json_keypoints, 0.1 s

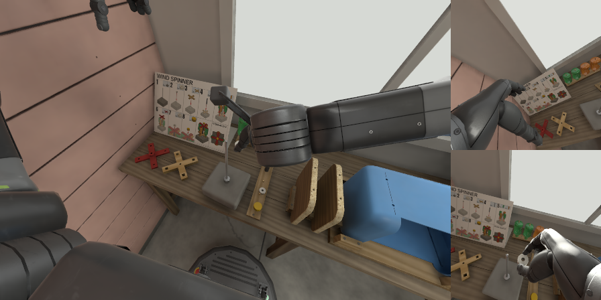R 376 62 1047, 11 41 -91, 97 -24 0, 11, tips 15 27 124, 15 61 126, 7 45 63, -10 43 56, -22 42 51. L 405 300 1302, 0 0 -100, -100 0 0, 96, tips 15 12 123, 21 -106 124, 4 -106 125, -13 -107 122, -28 -104 102. Base. Head 16 48. Camera 90 23 1370, 61 18 -78, 27 -96 -1
{"right": {"points": [363.2, 13.2, 1155.3, 360.8, 66.2, 1046.6, 391.1, 58.6, 1046.7], "thumb": [15.5, 27.0, 124.2], "index": [15.3, 61.4, 125.6], "middle": [6.6, 45.0, 62.8], "ring": [-10.0, 42.9, 55.6], "little": [-21.9, 41.8, 51.0]}, "left": {"points": [404.8, 300.6, 1422.4, 347.0, 300.3, 1302.3, 463.0, 300.2, 1302.4], "thumb": [15.0, 12.0, 123.1], "index": [21.1, -105.7, 124.2], "middle": [4.0, -106.2, 125.3], "ring": [-12.6, -106.9, 121.5], "little": [-28.1, -104.4, 102.2]}, "base": [0.0, 0.0, 0.000], "head": [0.272, 0.842]}

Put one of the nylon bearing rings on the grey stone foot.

{"right": {"points": [375.3, 46.6, 1169.3, 372.5, 98.0, 1060.5, 392.4, 95.3, 1060.5], "thumb": [16.5, 35.4, 122.2], "index": [16.4, 53.0, 123.4], "middle": [6.6, 45.0, 62.7], "ring": [-9.9, 42.7, 55.6], "little": [-21.5, 41.7, 51.3]}, "left": {"points": [405.1, 301.4, 1422.1, 347.2, 301.1, 1302.1, 463.2, 301.0, 1302.2]}, "base": [0.1, 0.0, 0.000]}
